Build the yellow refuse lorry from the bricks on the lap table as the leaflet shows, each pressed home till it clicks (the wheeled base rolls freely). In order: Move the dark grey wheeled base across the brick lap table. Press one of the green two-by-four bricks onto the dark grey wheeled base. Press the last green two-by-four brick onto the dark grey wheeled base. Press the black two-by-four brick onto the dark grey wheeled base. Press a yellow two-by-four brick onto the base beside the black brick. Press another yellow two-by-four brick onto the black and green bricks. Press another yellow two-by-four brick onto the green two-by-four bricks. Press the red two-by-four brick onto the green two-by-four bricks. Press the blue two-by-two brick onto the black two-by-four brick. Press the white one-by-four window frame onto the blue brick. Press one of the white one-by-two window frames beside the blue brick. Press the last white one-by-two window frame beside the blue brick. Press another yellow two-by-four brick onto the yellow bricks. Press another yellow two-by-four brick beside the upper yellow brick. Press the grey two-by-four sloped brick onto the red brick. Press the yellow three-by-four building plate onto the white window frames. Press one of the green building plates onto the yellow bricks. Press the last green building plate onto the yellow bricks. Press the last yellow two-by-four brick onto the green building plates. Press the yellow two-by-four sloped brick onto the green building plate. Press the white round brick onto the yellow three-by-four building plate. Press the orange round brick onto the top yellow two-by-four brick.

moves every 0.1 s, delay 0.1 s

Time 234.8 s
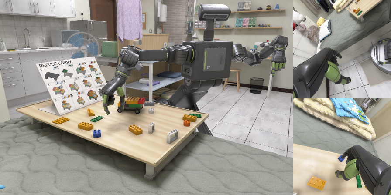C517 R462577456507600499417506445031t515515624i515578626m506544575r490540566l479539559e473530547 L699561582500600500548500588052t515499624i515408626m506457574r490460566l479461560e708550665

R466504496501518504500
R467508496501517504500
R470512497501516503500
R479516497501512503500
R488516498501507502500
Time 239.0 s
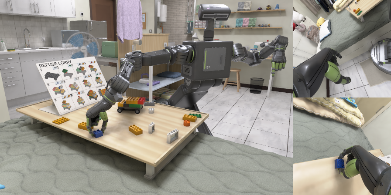C517 R445600452499600500403500475012t510527623i523565626m506544569r490540561l479540555e480537533 L699561582500600500548500588052t515499624i515408626m506457574r490460566l479461560e708550665

R507488502500496500500i503472489m500500497r500501497l500501498
R513477504500493500500
R522474508499488500500t501529489m500501498l500501498
R530477511500484500500t506529489i488472487m500501498r499501499
R534482513500482500500t512528490i488472486l500501499
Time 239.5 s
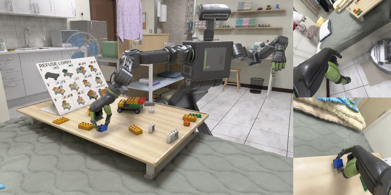C517 R451593454500600499406499465010t512527624i534561625m506544564r490541557l478541552e477533540 L699561581500600500548500588052t515499624i515408626m506457574r490460566l479461560e708550665

R535485512500481500500t516527490r500502499e489493525
R534488512500481500500i500472488e491495523
R534488512500481500500t503529490i504476491e492497521
R534488512500481500500t496529490
R534488512500481500500
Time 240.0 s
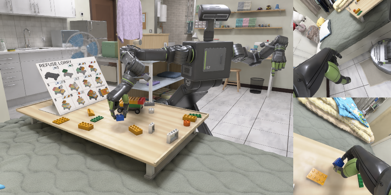C517 R469585461499600499424498435014t527526624i515564625m506545563r490543556l478542551e471529553 L699561582500600500548500587052t515499624i515408626m506457574r490460566l479461560e708550665

R534488512500481500500t494528491i505474490
R534488512500481500500
R534488511500481500500
R534488512501482500500t498528490i502472488
R534488511500482500500
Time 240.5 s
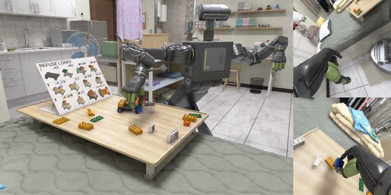C517 R488579468499600498453497412015t520525625i519566626m506545563r490543556l478542551e470527561 L699561582500600500548500587052t515499624i515408626m506457574r490460566l479461560e708550665

R534489511500481500500
R534489512500481500500i505473489
R533490512500482500500
R532494511500482499500e499503504
R529500510501483499500t500529490
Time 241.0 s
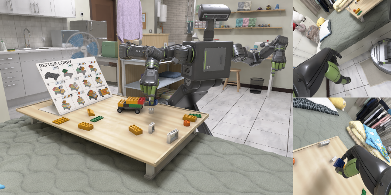C517 R507573475499600497486497401015t519526624i515565625m506545563r490543556l478542551e469526565 L699561582500600500548500588052t515499624i515408626m506457574r490460566l479461560e708550665

R522507507500488500500
R514512504500493500500
R507509502
R502503500t499528490
hold
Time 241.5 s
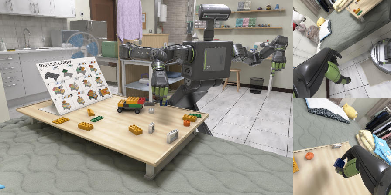C517 R517576479500600497506497400015t519526625i515566625m506545563r490543556l478542551e469527565 L699561582500600500548500587052t515499624i515408626m506457574r490460566l479461560e708550665

hold
hold
hold
R500500498
hold
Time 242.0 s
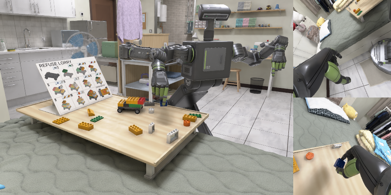C517 R517576479500600497505497400015t517526624i515566625m506545563r490543556l478542551e469527565 L699561582500600500548500588052t515499624i515408626m506457574r490460566l479461560e708550665

R500500499
hold
Rt500528490i505472489
B500500499
B500500492
B500500479
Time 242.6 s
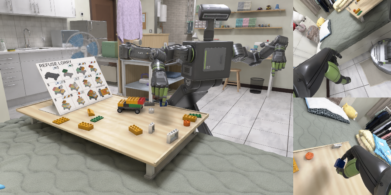C517 R516576479500600497505497400015t516526624i515566625m506545563r490543556l478542551e469527565 L699561581500600500549500587052t515499624i515408626m506457574r490460566l479461560e708550665

B499500464
R500499499500499500500 B499500451
R500499500 B499501441
B499501434
B499500430
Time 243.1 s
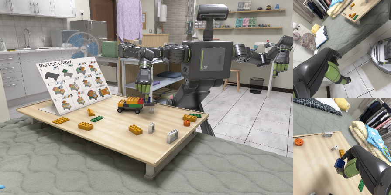C517 R496576495500600497489497401015t515526624i515566626m506545563r490543556l478542551e465527585 L694561564500600500563500578052t515499624i515408626m506457574r490460566l479461560e716550648

B499500430
B499501433
B499501438
B499500448
B499500460
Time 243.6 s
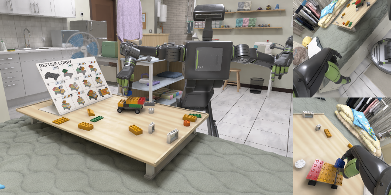C517 R472576524499600497464497407015t515526624i515566626m506545563r490543556l478542551e464527620 L681561541500600500580500559052t515499624i515408626m506457574r490460566l479461560e723550616

B499500474
B500500489
hold
hold
hold
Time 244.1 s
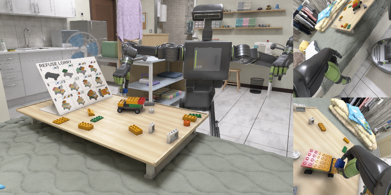C517 R467576532499600497458497409015t515526624i515566626m506545563r490543556l478542551e466527631 L676561536500600500584500554052t515499624i515408626m506457574r490460566l479461560e724550605

R500500499
hold
hold
R500504496
R500508494501499500500
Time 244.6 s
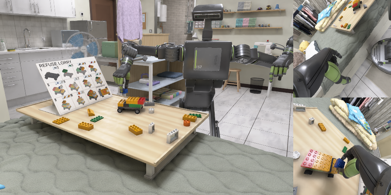C517 R467576532499600497458497409015t515526624i515566626m506545563r490543556l478542551e466527631 L676561536500600500584500554052t515499624i515408626m506457574r490460566l479461560e724550605

R500509494
R500507496500499500500
R501504498
hold
hold
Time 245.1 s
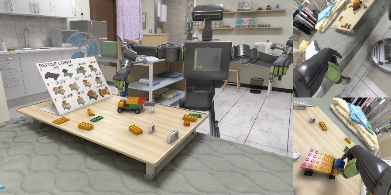C517 R467580530499600498460497409015t515526624i515566626m506545563r490543556l478542551e465527629 L676561536500600500584500554052t515499624i515408626m506457574r490460566l479461560e724550605

R500500499
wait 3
R500500499500497500500
R500501498501494500500
R500502498501492500500
R500501498501492501500
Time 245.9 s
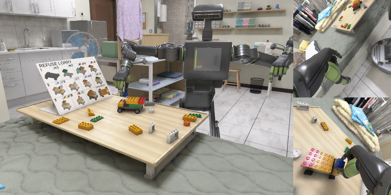C517 R467580530499600498464498407015t515526624i515566626m506545563r490543556l478542551e465527629 L676561536500600500584500554052t515499624i515408626m506457574r490460566l479461560e724550605

R501501498501492501500
R501502498501492500500
R500504498501492500500
R500507499501493500500
R501511499501495500500
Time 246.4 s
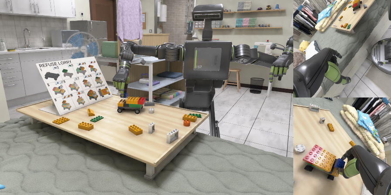C517 R467582530498600499479499402015t515526624i515566626m506545563r490543556l478542551e465526629 L676561536500600500584500554052t515499624i515408626m506457574r490460566l479461560e724550605

R501513499
R501509499
hold
hold
hold
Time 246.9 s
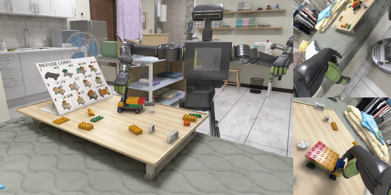C517 R467586530498600500483500401015t515526624i515566626m506545563r490543556l478542551e465526628 L676561536500600500584500554052t515499624i515408626m506457574r490460566l479461560e724550605

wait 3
R500499498501500501500
R501500498501501501500
hold
R501501499
R500502499
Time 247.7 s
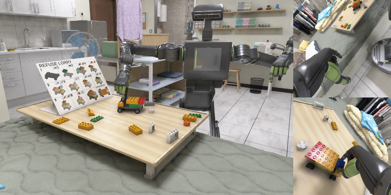C517 R467586529498600501482500402015t515526624i515566626m506545563r490543556l478542551e465527627 L676561536500600500584500554052t515499624i515408626m506457574r490460566l479461560e724550605

R500502499
R500503500
R500504500
R500506500
R500508501501500500500
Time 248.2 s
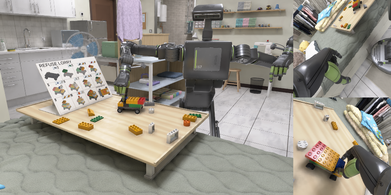C517 R468587529497600500482500402015t515526624i515566626m506545563r490543556l478542551e465526627 L676561536500600500584500554052t515499624i515408626m506457574r490460566l479461560e724550605

R499508501
hold
hold
hold
hold
Rt503532488i505468486
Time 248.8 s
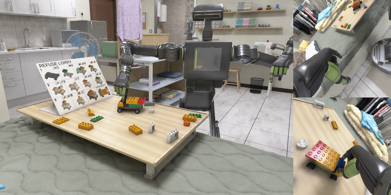C517 R467588530497600501482500402015t515526624i515566625m506545563r490543556l478542551e465526627 L676561536500600500584500554052t515499624i515408626m506457574r490460566l479461560e724550605

Rt504533487i506468485
Ri505467485
Rt503533487
R500505500
hold
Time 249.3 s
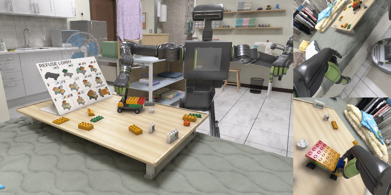C517 R467588530497600501482500402014t515526624i516566625m506545563r490543556l478542551e465526627 L676561536500600500584500554052t515499624i515408626m506457574r490460566l479461560e724550605

R500506501
R500507501
R500508501
R500509501
hold
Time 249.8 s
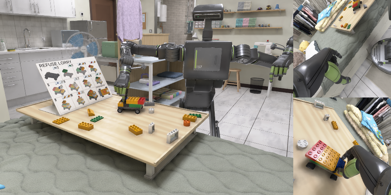C517 R468588530497600500482500402014t515526624i516566625m506545563r490543556l478542551e465526627 L677561536500600500584500554052t515499624i515408626m506457574r490460566l479461560e724550605

hold
hold
hold
hold
hold
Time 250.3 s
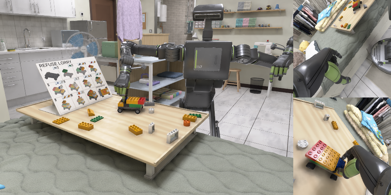C517 R468588530497600500482500402014t515526624i516566625m506545563r490543556l478542551e464526627 L677561536500600500584500554052t515499624i515408626m506457574r490460566l479461560e724550605

R499505501t501517495i502483494
R499502501t500501500i500499500
R499500500500500500500t500498500i500502500
R499499499t501496500i501503500
R500499499t500492500i500509500m500499503r500499502l500499501
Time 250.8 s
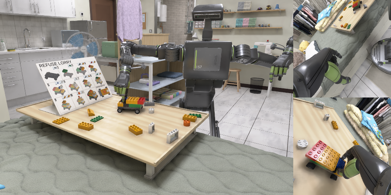C517 R467588530497600501482500402018t515524624i515568626m506545563r490543556l478542551e465526627 L676561536500600500584500554052t515499624i515408626m506457574r490460566l479461560e724550605

Rt500492500i500509500m500500506r500497503l500500503
R500499499t500496500i500505500m500500506r500498506l500499504
R500497499i500501500m500500506r500499504l501497504
R500487499t500501500m500499505l501498505
R502476498m500499504r500500502
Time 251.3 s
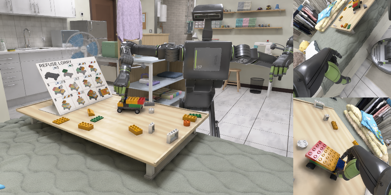C517 R467587530497600501482500402028t515517624i515576626m506544571r490540562l478539556e465526627 L676561536500600500584500554052t515499624i515408626m506457574r490460566l479461560e724550605

R511472488500503500500
R521473475500506499500t500494500i499506500r500500502l500500502
R528482466500507499500t500482500i499518500r500500502l500500501
R532491462500508500500i500517500r500500502
R534497460500509500500r500500502
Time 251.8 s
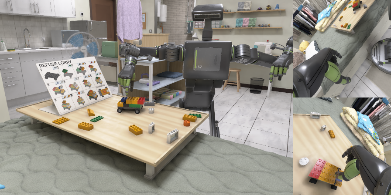C517 R477575519498600501474500404045t515506624i514589626m506543574r490540565l479539560e462529617 L676561536500600500584500554052t515499624i515408626m506457574r490460566l479461560e724550605

R534499460500509500500
R533501461500509500500e504509440
R534502461499509499500
R533503461499509499500
R533505462500509500500
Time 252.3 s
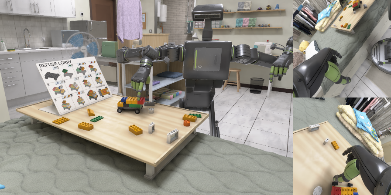C517 R495575497499600500457500410055t515499624i515594626m506543574r490540566l479539560e462535585 L676561536500600500584500554052t515499624i515408626m506457574r490460566l479461560e724550605

R533505462500509500500
R534504462500508500500
R534504462499508500500
R533504462499509500500e534502456
R533505463499509499500e537501459
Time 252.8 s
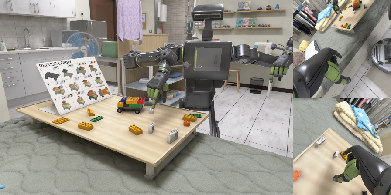C517 R514578475500600501443500418055t515499624i515594626m506543574r490540566l479539560e476539556 L676561536500600500584500554052t515499624i515408626m506457574r490460566l479461560e724550605

R533507463499508499500e540502462
R530511466500508500500e540504468
R525514471500507500500e537504474
R517517480499505500500
R509515489
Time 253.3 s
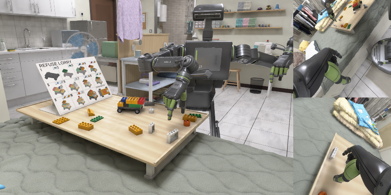C517 R530584457500600501431501427055t515499624i515594626m506543574r490540566l479539560e498540536 L677561536500600500584500554052t515499624i515408626m506457574r490460566l479461560e724550605

R503509496499501500500
hold
hold
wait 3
R499499501
R498499503
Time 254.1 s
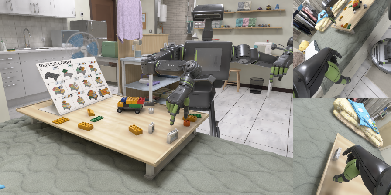C517 R532587455500600500430500429055t515499624i515594626m506543574r490540566l479539560e502542534 L677561536500600500584500554052t515499624i515408626m506457574r490460566l479461560e724550605

hold
hold
hold
R495494493500498500500
R490490485500497500500
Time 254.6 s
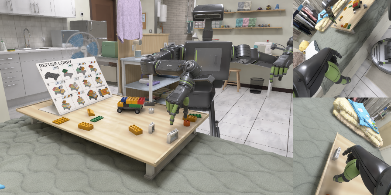C517 R531587455500600500430500429055t515499624i515594626m506543574r490540566l479539560e501542534 L676561536500600500584500554052t515499624i515408626m506457574r490460566l479461560e724550605

R486493478500496499500
R484499474499495499500
R486505478499496500500
R491508487
R495505495
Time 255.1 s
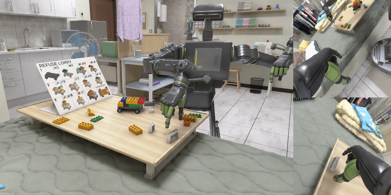C517 R525586444500600500436501424055t515499624i515594626m506543574r490540566l479539560e505541532 L676561536500600500584500554052t515499624i515408626m506457574r490460566l479461560e724550605

hold
hold
hold
hold
R499507499500499500500
R499516499
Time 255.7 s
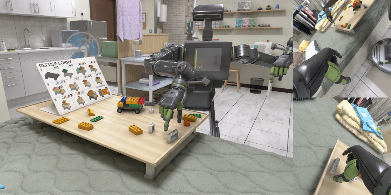C517 R523587442500600500436500423055t515499624i515594626m506543574r490540566l479539560e506541531 L676561536500600500584500554052t515499624i515408626m506457574r490460566l479461560e724550605

R500521499
R500522500
R499518501
R499512501e501503500
R499505501
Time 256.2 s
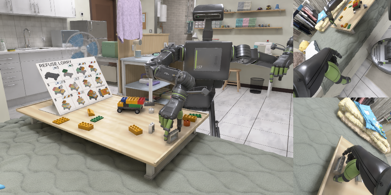C517 R524598442500600500436500423055t515499624i515594626m506543574r490540566l479539560e507546531 L677561536500600500584500554052t515499624i515408626m506457574r490460566l479461560e724550605

hold
R499499501
Rt500507501i500496500
hold
Rt500505500i500496500
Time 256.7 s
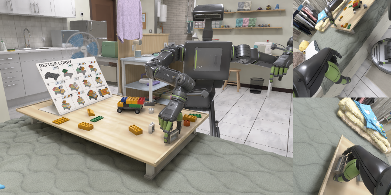C517 R523600442500600500437500423050t515503625i515592626m506543574r490540566l479539560e507546531 L676561536500600500584500554052t515499624i515408626m506457574r490460566l479461560e724550605

Rt500503500i500496500
Rt500502500i500496500
Rt500503500i500496500
Ri500496500
Rt500502500i500496500
Rt500503500i500496500
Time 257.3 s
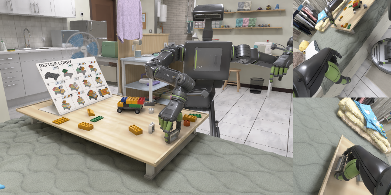C517 R523599442500600500437500423042t515508625i515586626m506543574r490540566l479539560e507546531 L676561536500600500584500554052t515499624i515408626m506457574r490460566l479461560e724550605

hold
Rt501511499i501490499m500500498r500500497l500500498
Rt501519498i501482498m500500497l501500497
Rt501519498i501481498m500500497r500500497
Rt501522497i502479497m500500497r500500497l501501497
Rm500500497
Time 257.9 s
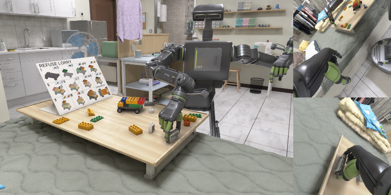C517 R523600442500600500437500423038t515510624i515583625m506543571r491540563l479539557e507546531 L677561536500600500584500554052t515499624i515408626m506457574r490460566l479461560e724550605

Ri502478497m500500497r500500497l500500498
Rm500500497r499500497l500500498
R499497502
R499488506500498500500m500500497r500501497l500501498
R497477512500495500500
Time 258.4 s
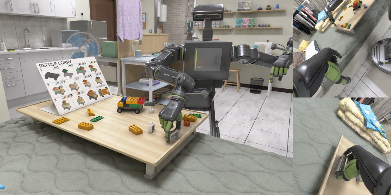C517 R524599442500600500437500422038t515510624i515583625m506543566r490540559l479540553e507546532 L677561536500600500584500554052t515499624i515408626m506457574r490460566l479461560e724550605

R496471524499489500500
R494469534500485499500m500501498r499501499l500501499
R493472539500483499500e458488528
R494476540500482500500
R494479540501482500500m500501500r500502499
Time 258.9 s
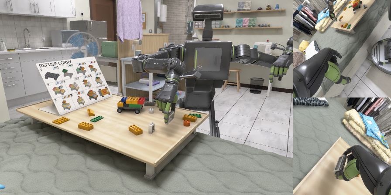C517 R521584458500600499457499410038t515510624i515583625m506544563r490542556l478542551e489541542 L676561536500600500584500554052t515499624i515408626m506457574r490460566l479461560e724550605

R494480540501482499500
R494480540501481499500
R494482540501481499500
R494486538501483499500
R495493534501484499500
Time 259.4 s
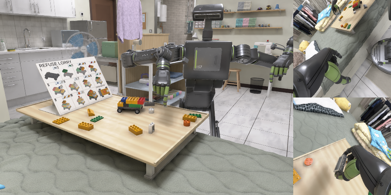C517 R519574480501600499490500400039t515510624i515583625m506545563r490543556l478542551e473538561 L676561536500600500584500554052t515499624i515408626m506457574r490460566l479461560e724550605

R496502525501488500500
R498509515501493500500
R499507506
hold
R500500500
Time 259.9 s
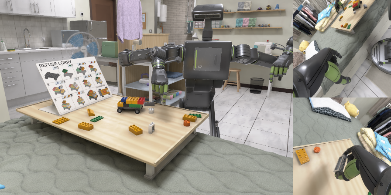C517 R517575490501600500505500400039t515511624i515583625m506545563r490543556l478542551e467538572 L676561536500600500584500554052t515499624i515408626m506457574r490460566l479461560e724550605

hold
hold
hold
R500500499
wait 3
B499496497
B495486488
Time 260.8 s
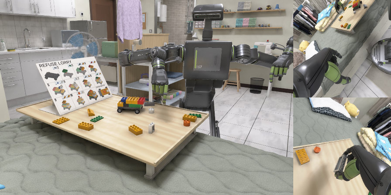C517 R517575489501600501505501400039t515511624i515583625m506545563r490543556l478542551e467538572 L676561536500600500584500554052t515499624i515408626m506457574r490460566l479461560e724550605

B489472477
B484460467
R494499503499499499500 B480452460
R498499502 B479448457
B479450459
